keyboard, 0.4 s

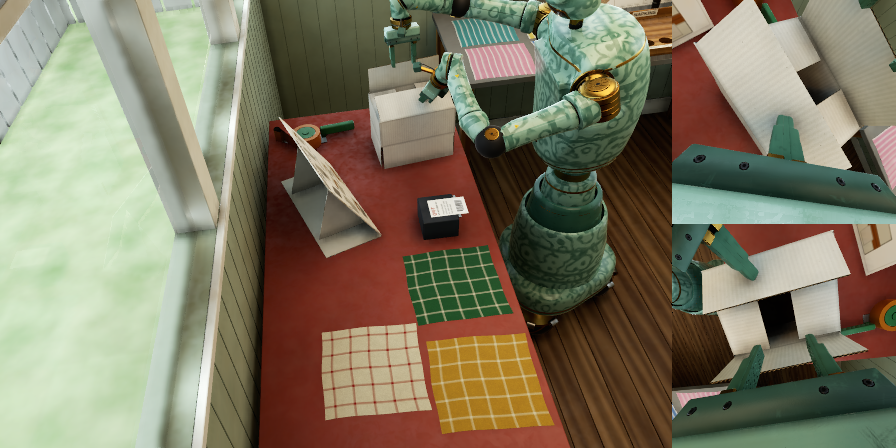R 117 1037 1828, 1 99 -12, -99 -1 -17, 59. L 172 1117 1716, -37 80 47, 55 -22 81, 0. Base. Camera 1353, -8 70 71, 99 11 0

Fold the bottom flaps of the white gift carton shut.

R> a11 r5 w35 k9 q1 l2 x17 L> a1 f6 w3
